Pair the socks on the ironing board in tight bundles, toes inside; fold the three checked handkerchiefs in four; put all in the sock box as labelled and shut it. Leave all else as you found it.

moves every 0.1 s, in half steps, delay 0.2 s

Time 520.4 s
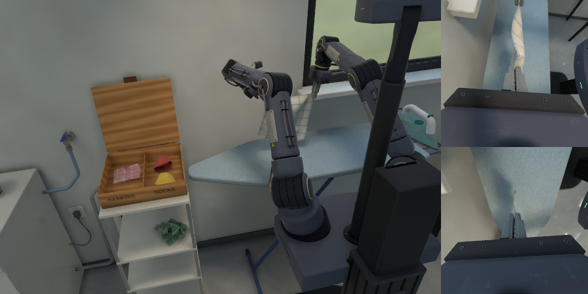C532 R593650582482598497520500402002e613600506 L543646572571569514520500402002e535599492

R504500500502500494500 L496498496503500490500
hold
L502498498
hold
hold
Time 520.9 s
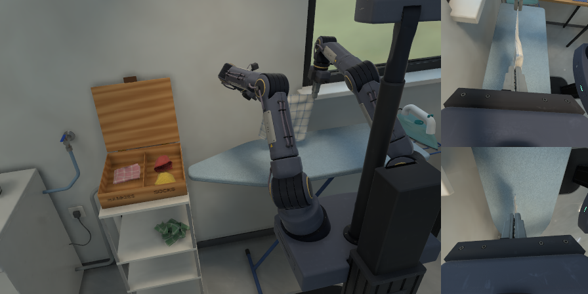C532 R594650582486599497520500402002e611600506 L542646571575564515520500402002e533599492

hold
hold
hold
hold
hold
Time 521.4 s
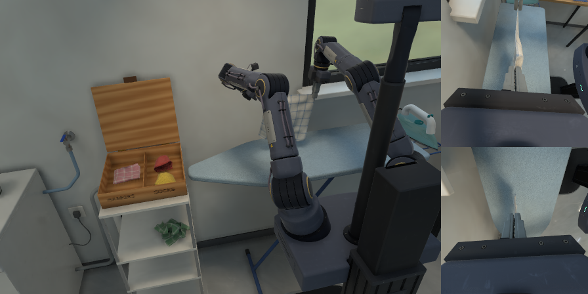C532 R594650582486599497520500402002e611600506 L542646571575564515520500402002e533599492

hold
hold
hold
hold
hold
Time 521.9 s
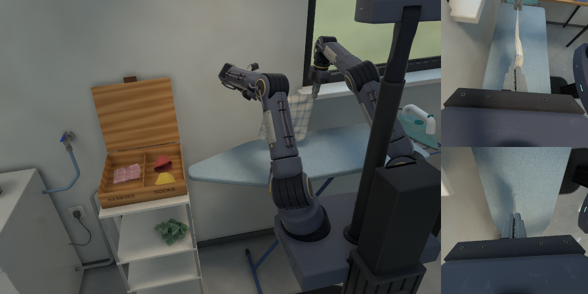C532 R594650582486599497520500402002e611600506 L542646571575564515520500402002e533599492

hold
R493504492 L493506492
R487510489 L485512489
R483512485 L481514485
R483512485e477502490 L483516485
R487512485e473504488 L485516485
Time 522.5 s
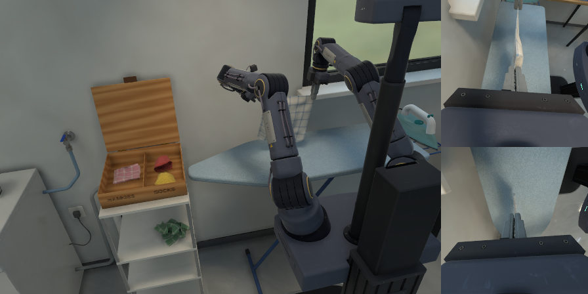C532 R591652580486599497520500402002e610600504 L540649570575564515520500402002e532599492

R489514483500500498500e477504488 L489518485
R493516485 L493518485
R497516484 L497520484498498500500
R503518484 L501520482
R505518482 L505522482
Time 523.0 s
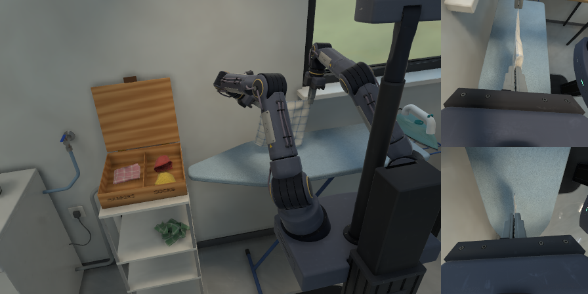C532 R588656577487599497520500402002e605600500 L537654566575564516520500402002e531598491

R506520479 L506522479
R506522477 L506522477
R506524475 L506524475
R506524473 L506526475
R506526473 L506526473
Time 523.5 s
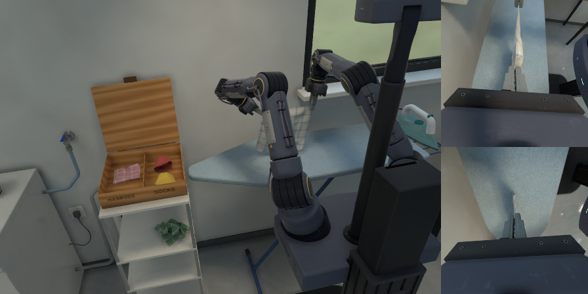C532 R589662572487599497520500402002e604597495 L538660561575564516521499402002e531596488

R506526471 L506524471e508494493
R508528469 L508526469
R510528469 L508526469
R508528471 L508526469
R508526471 L506526469
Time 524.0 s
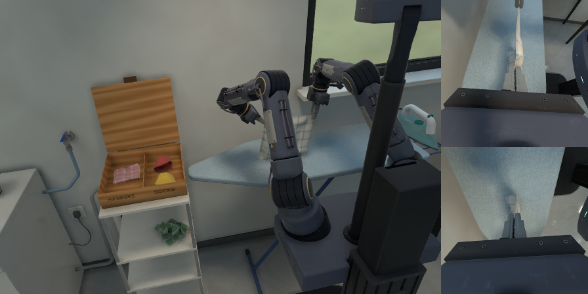C532 R591670565487599497520500402002e604594490 L539668554575564516521499402002e532594486

R508526469 L506526471
R508526471 L508526471
R506526471 L508526471
R506526471 L506526471
R508526471 L506526471
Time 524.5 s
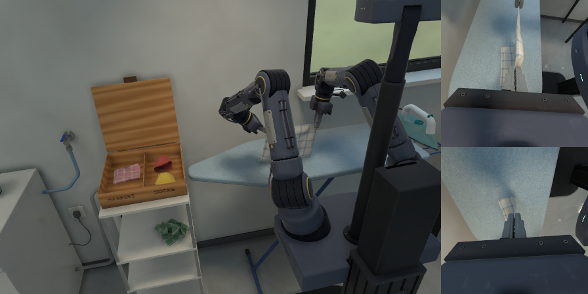C532 R593677558487599497520500402002e604593485 L541675547575564516521499402002e532593483

R508526469 L508526469
R508526469 L508526469
R506526471 L506526471e504502502
R508526471 L506526471e504502504
R508528469 L508528469
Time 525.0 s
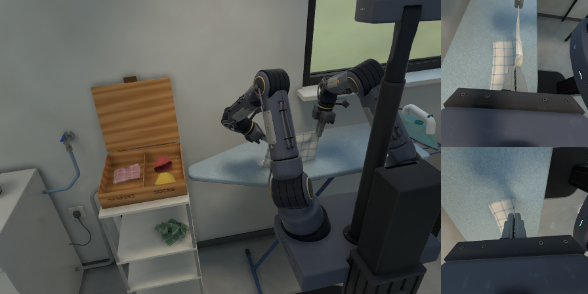C532 R594685550487599497520500402002e604592481 L542683539575564516521500402002e532592483

R508526469 L508526469
R507528467 L508526469
R508526469 L508526469
R506524471 L506524471
R504516480 L504516480
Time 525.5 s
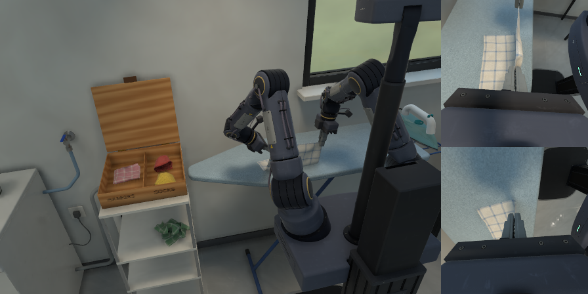C532 R596692543487599497520500402002e604591479 L544689532575564516521499402002e531592483

hold
hold
hold
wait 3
R497498508498498498500 L498498506494494504500
R493500515494498498500 L495500512489486509500
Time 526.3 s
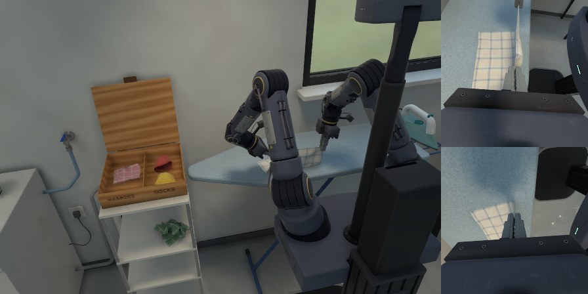C532 R596694540487599497520500402002e604591478 L544692529575564515521499402002e531593483

R491500519490498499500 L493500517485484511500
R491500517490498499500 L493500515485482511500
R491502517492498497500 L493500515485482513500
R491502517492498497500 L495502514485484511500
R491502517492498499500 L495502514485484511500
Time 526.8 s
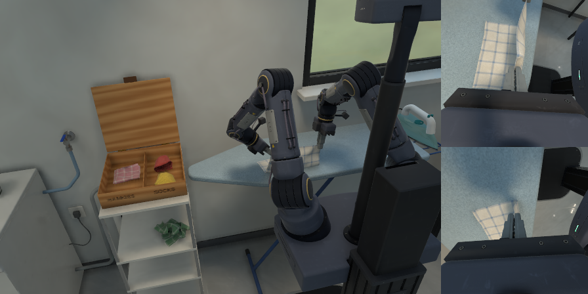C532 R594695545489599489522492403002e600595485 L542693533566573517535490407002e536591482

R491502517490498499500 L493504515485482511500e533504509
R491502515490498497500 L493502515485482511500
R491504515492498497500 L495504514485484511500
R491504517492498497500 L495504514485484511500
R493506517490498499500 L495506512485482511500
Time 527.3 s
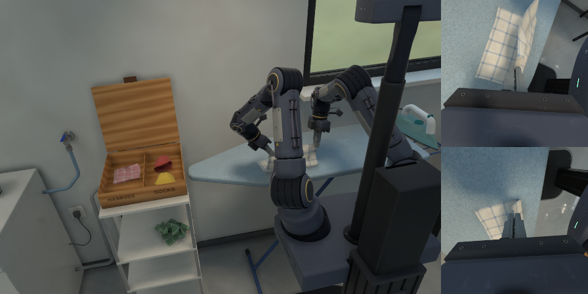C532 R591696550492598481523483404002e597600492 L540694538556582515550481415002e543592484

R493506515490498499500 L493506513485482511500
R491506515492498497500 L495506512485482511500
R491506515492498497500 L495506512485484511500
R493508515492498497500 L495508512485484511500
R493508513490498497500 L495508510485482511500
